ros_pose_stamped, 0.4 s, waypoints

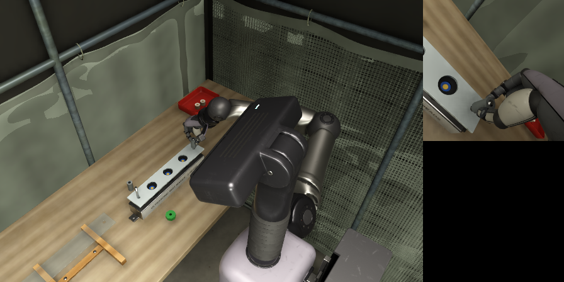R 491 -296 112, 0 0 -100, 100 0 0, 6, tips 13 26 105, 13 51 105, 6 38 53, -8 36 47. Base. Camera -101 347 977, 44 -55 -71, -79 -62 -1
pose: {position: {x: 0.4914, y: -0.2961, z: 0.1121}, orientation: {x: 0.708, y: 0.706, z: 0.002, w: 0.001}}
gripper: {position: 0.0058}
thumb: {thumb_x: 0.0133, thumb_y: 0.0261, thumb_z: 0.1046}
index: {index_x: 0.0130, index_y: 0.0511, index_z: 0.1052}
middle: {middle_x: 0.0056, middle_y: 0.0378, middle_z: 0.0532}
ring: {ring_x: -0.0082, ring_y: 0.0357, ring_z: 0.0468}
base: {forward: 0.0000, left: 0.0000, turn_left: 0.000}

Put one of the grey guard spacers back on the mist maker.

pose: {position: {x: 0.4913, y: -0.2961, z: 0.0998}, orientation: {x: 0.708, y: 0.706, z: 0.002, w: 0.001}}
gripper: {position: 0.0000}
thumb: {thumb_x: 0.0137, thumb_y: 0.0345, thumb_z: 0.1020}
index: {index_x: 0.0138, index_y: 0.0432, index_z: 0.1027}
middle: {middle_x: 0.0055, middle_y: 0.0379, middle_z: 0.0531}
ring: {ring_x: -0.0081, ring_y: 0.0357, ring_z: 0.0467}
